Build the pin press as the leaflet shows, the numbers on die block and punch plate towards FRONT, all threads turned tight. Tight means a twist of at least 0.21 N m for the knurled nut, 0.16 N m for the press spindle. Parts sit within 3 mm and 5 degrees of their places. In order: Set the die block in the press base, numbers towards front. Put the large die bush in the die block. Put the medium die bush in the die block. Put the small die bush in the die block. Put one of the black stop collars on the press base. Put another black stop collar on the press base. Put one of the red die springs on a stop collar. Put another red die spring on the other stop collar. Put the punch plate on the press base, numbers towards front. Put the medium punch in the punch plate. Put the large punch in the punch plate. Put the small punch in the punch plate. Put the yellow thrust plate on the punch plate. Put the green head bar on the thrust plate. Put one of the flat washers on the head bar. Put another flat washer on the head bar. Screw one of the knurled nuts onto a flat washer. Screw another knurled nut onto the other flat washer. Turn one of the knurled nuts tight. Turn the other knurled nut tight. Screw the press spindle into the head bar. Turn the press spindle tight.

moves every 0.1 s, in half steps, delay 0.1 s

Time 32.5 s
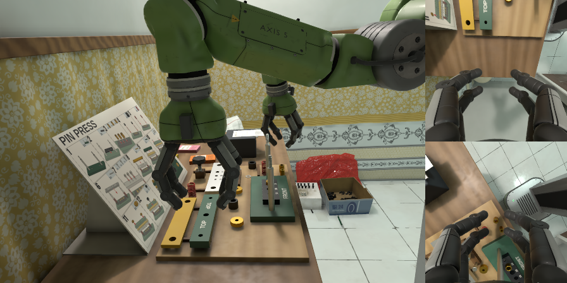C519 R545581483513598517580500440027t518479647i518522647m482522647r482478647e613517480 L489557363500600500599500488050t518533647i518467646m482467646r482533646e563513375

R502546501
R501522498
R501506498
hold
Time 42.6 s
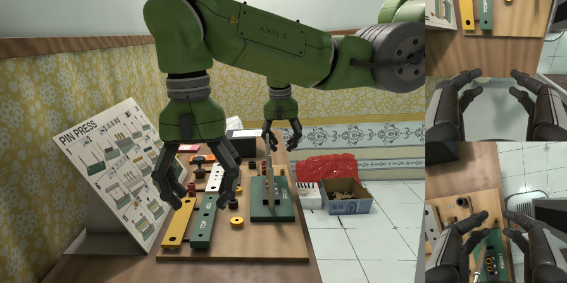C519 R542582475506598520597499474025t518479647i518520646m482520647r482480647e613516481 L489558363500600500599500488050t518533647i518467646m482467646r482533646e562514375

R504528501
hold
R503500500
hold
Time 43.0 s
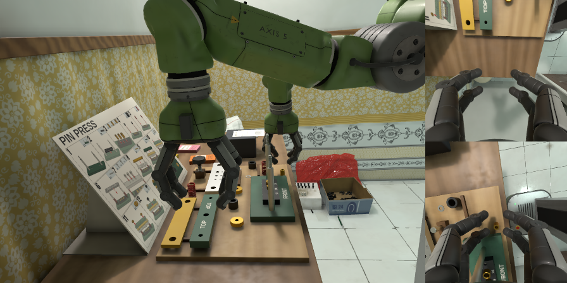C519 R542589475505598520597500474025t518479647i518520646m482520647r482480647e614518481 L489557363500600500599500488050t518533647i518467646m482467646r482533646e563514375

R502502501
R500514500
R501528498
R501530498
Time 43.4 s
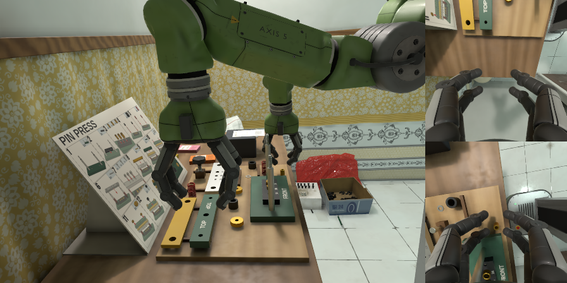C519 R542591475505598520597500474025t518479647i518520646m482520647r482480647e613519481 L489558363500600500599500488050t518533647i518467646m482467646r482533646e563514375

R503526500
R500516500
R503506500
hold
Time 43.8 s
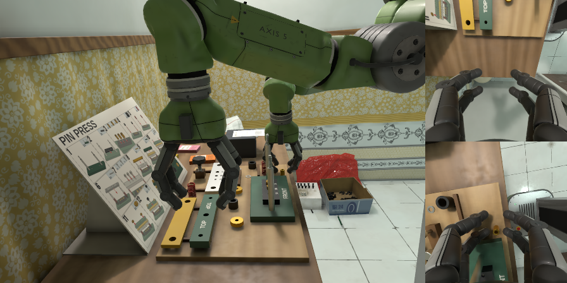C519 R542596475505598520597500474025t518479647i518520646m482520647r482480647e613520481 L489558363500600500599500488050t518533647i518467646m482467646r482533646e563514375

Rt500503500i500498500m500497500r500503500
Rt500505500i500495500m500495500r500505500
Rt500505500m500495500r500505500
Rt500505500i500495500m500495500r500505500
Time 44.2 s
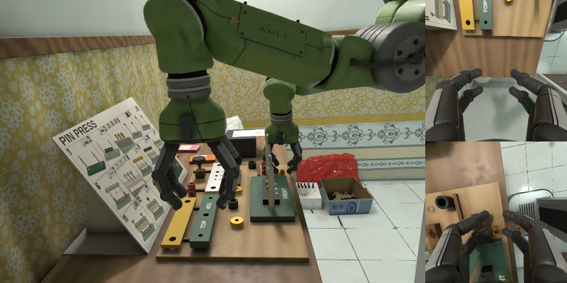C519 R542596475505598520597500474021t518482647i518519646m482518647r482482647e613520481 L489558363500600500599500488050t518533647i518467646m482467646r482533646e563514375

Rt500501500i500499500m500499500r500501500
Rt500506498i500491497m500491497r500509497
Rt500502500i500498500m500498500r500502500
Rt500504498i500494498m500494498r500506498
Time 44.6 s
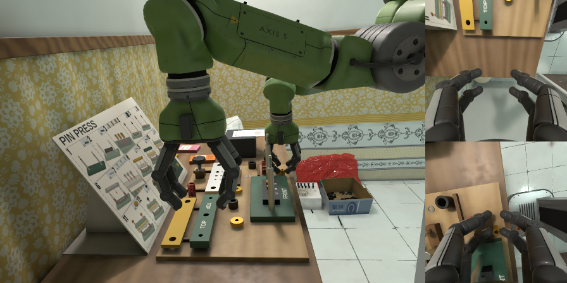C519 R542596475505598520597500474011t518486646i518514646m482514646r482486646e613520481 L489558363500600500599500488050t518533647i518467646m482467646r482533646e563514375

Rt500507497i500490496m500487495r500513495
Rt500499501i500501501m500499500r500501500
Rt500497502
hold
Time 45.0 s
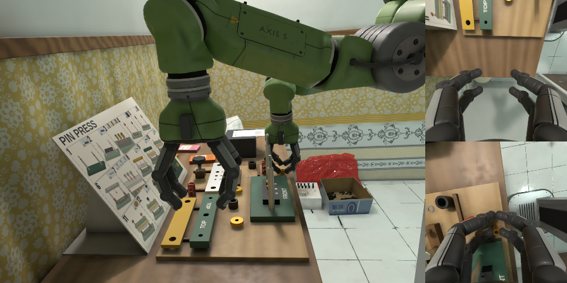C519 R543596475505598520597500474000t518492645i518506644m482512646r482488646e613520481 L489558363500600500599500488050t518533647i518467646m482467646r482533646e563514375

Rm500499500
hold
Rr500502500
R502496501m500498500
R502480501
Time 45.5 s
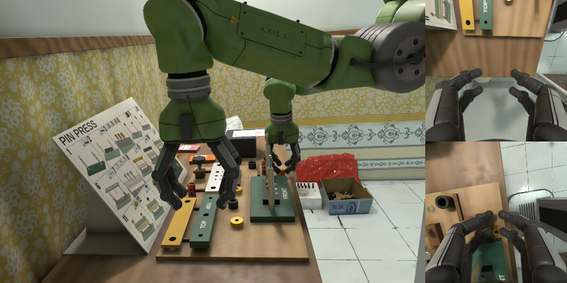C519 R542596475505598520597500474008t518488647i518512646m482513647r482487647e613520481 L489558363500600500599500488050t518533647i518467646m482467646r482533646e563514375

R502460501
R502434501r500503499
R502412501m500497499
R501402498
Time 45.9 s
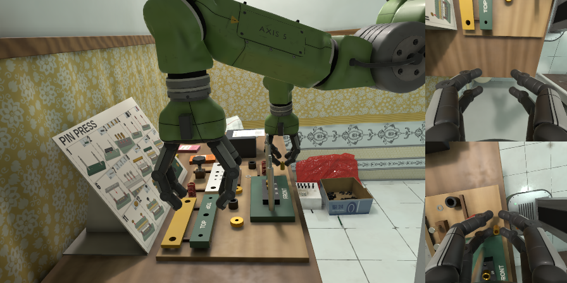C519 R543588475505598520597500474008t518488647i518512646m482513647r482487647e614518481 L489558363500600500599500488050t518533647i518467646m482467646r482533646e563514375

R501400496r500503498
R495406481502500501500m500497498
R488418460504500505500
R479442436503500510500
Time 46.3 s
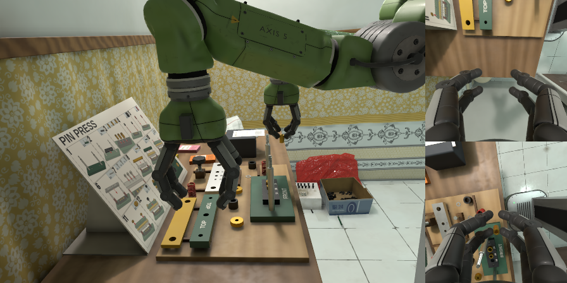C519 R542567473504598520597502475008t518488647i518512646m482513647r482487647e614512481 L489557363500600500599500488050t518533647i518467646m482467646r482533646e563514375

R472470418503500512500m500497499r500503499e460488489 Le500502500
R470488408505500514500
R469500406503500515500m500496499
R470514408502500517500
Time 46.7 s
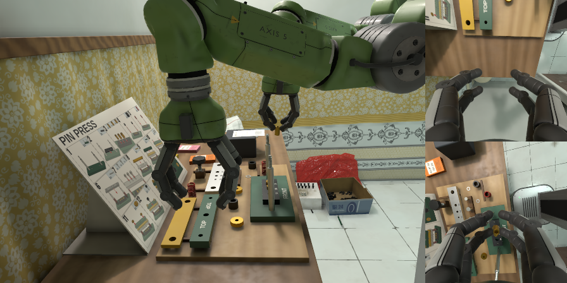C519 R536559457495597523596511475008t518488647i518512646m482513647r482487646e606509479 L489557363500600500599500488050t518533647i518467646m482467646r482533646e562514375

R472530415502500514500
R479554433501500511500r500504499
R485578453500500510500
R494592478
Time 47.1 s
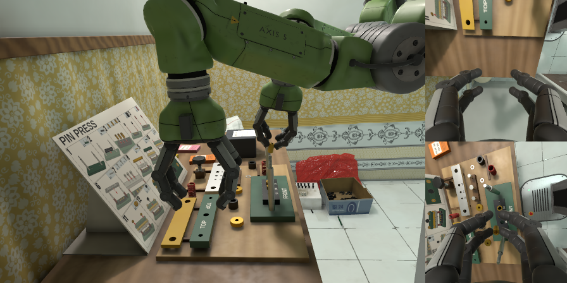C519 R529566439485595527595521475008t518488647i518512646m482513647r482487647e597514472 L489558362500600500599500488050t518533647i518467646m482467646r482533646e563514375

R499590494
R500572503
R502550504
R503528502m500496498
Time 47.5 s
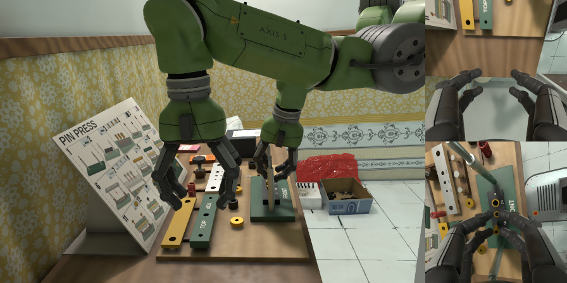C519 R528584435483595527594523475008t518488647i518512646m482513647r482487647e596520470 L489558362500600500599500488050t518533647i518467646m482467646r482533646e563514375

R502512501
hold
Rm500495499r500505499
R503500502
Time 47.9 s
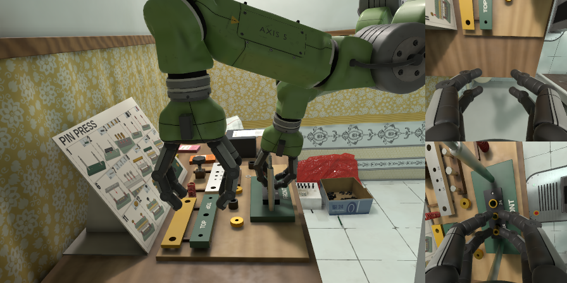C519 R528588435483595526594523475008t518488647i518512646m482513646r482487647e596521470 L489558362500600500599500488050t518533647i518467646m482467646r482533646e563514375

hold
Rr500505498
hold
R502500501
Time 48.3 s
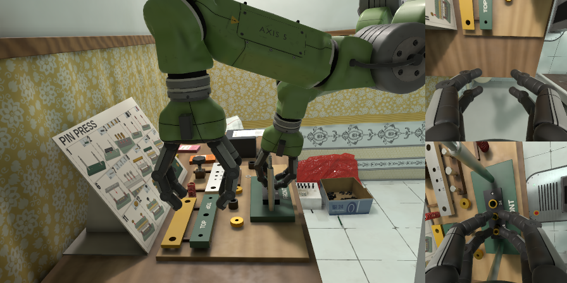C519 R528588436483595526594524475008t518488647i518512646m482513647r482487647e596521471 L489558362500600500599500488050t518533647i518467646m482467646r482533646e563514375

R502504501503500502500
R502506501m500495498r500505498
R502504501502500501500
R503502500
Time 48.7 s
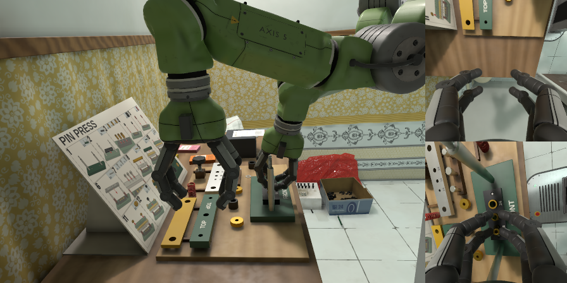C519 R528589436482595527594525476008t518488647i518512646m482513647r482488647e596521470 L489558362500600500599500488050t518533647i518467646m482467646r482533646e563514375

R506502499
hold
R506500499
R503500500498500493500
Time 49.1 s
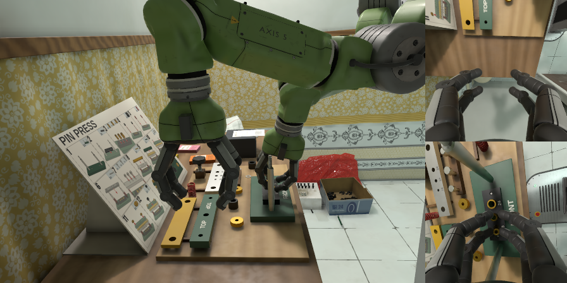C519 R529589435482594528594525476008t518488647i518512646m482513647r482488647e596522470 L489558362500600500599500488050t518533647i518467646m482467646r482533646e563514375

R498500503495500481500
R492500504494500475500r500505497
R492500504492500474500
R493502502493500480500
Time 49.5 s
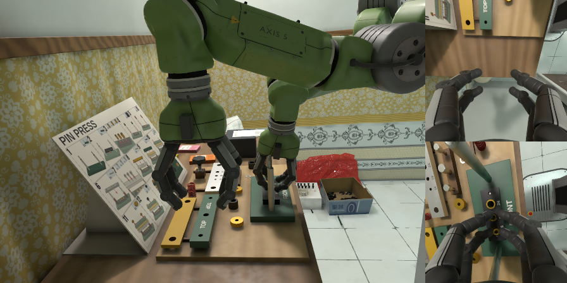C519 R528590436493597525596513475008t518488647i518512646m482513647r482487647e592520468 L489558362500600500599500488050t518533647i518467646m482467646r482533646e563514375

R495502504497500488500m500494497
R498502503499500494500
Rr500505499
hold
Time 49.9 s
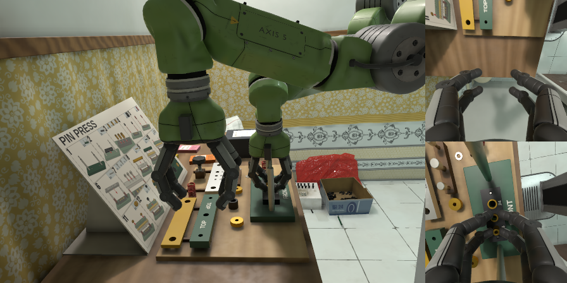C519 R527591436504597522597502475008t518488647i518512646m482512646r482487646e587519466 L489558362500600500599500488050t518533647i518467646m482467646r482533646e563514375

Rm500495498r500506499
hold
Rm500495499
hold
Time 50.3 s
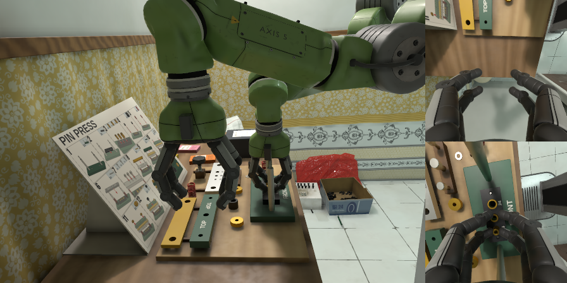C519 R527591436504597522597502475008t518488647i518512646m482512646r482487647e587519466 L489558362500600500599500488050t518533647i518467646m482467646r482533646e563514375

hold
R502502501r500506498
R502504501t500494500i500506500m500500498r500500498
Rt500493500i500507500m500503498r500498498
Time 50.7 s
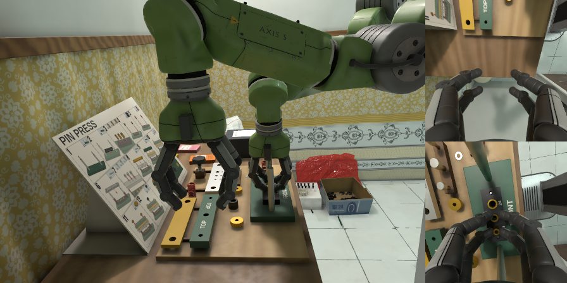C519 R527591436504597522597502475008t518488647i518512646m482513647r482488647e587519466 L489558362500600500599500488050t518533647i518467646m482467646r482533646e563514375

Rm500504498r500496498
Rm500504500r500496499
Rm500504501r500496501
Rr500497502
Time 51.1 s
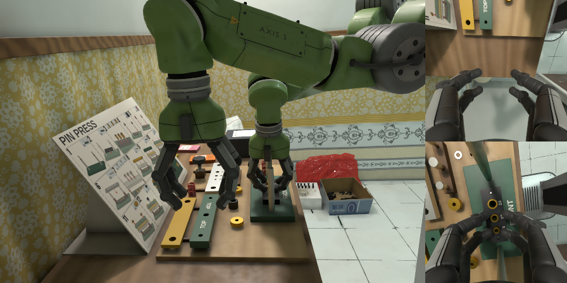C519 R527591436504597522597502475021t518481647i518518646m482516645r482484645e587519466 L489558362500600500599500488050t518533647i518467646m482467646r482533646e563514375

Rm500502501
Rr500499501
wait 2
R503482502
R503460502
